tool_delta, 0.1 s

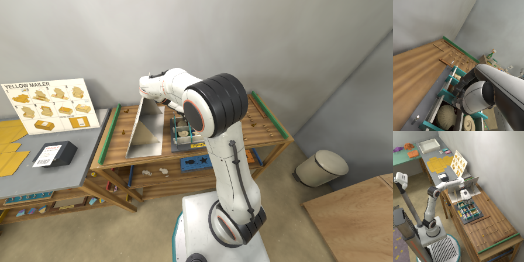R -47 554 561, 9 99 6, 99 -10 14, 0, tips 21 56 176, 34 76 178, 8 77 177, -14 61 79, -31 59 72. Base. Camera 652, 0 77 64, 100 0 0

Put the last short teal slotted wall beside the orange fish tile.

R499500505500501500500t504534485i496482492m500486492r499500500l501500500 B500500500
